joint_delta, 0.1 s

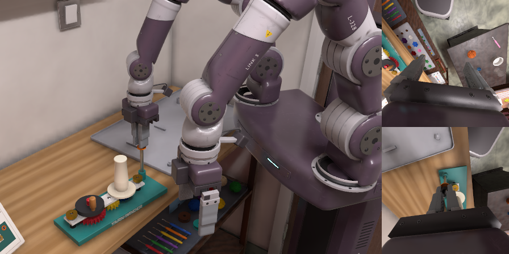R joints 9 15 35 108 0 23 -38, 378 -239 148, 0 0 -100, -48 88 0, 13. L joints -4 15 9 122 0 35 4, 378 169 233, 0 0 -100, 0 100 0, 94. Torso joints 732. Base. Camera 623 717 743, -33 -81 -48, -93 36 5

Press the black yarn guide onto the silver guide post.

R500507504497500494500487 L500500499499500502501500 B500500500
